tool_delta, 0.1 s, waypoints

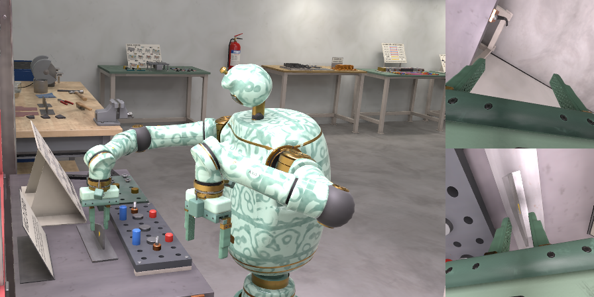R -339 672 1602, -1 100 1, -92 0 -40, 30. L -6 533 1198, 1 100 0, 66 0 -75, 110. Base. Camera 728, 1 25 97, 100 -6 0

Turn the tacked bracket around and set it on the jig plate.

R500500530500500500500 L500500500 B500500500
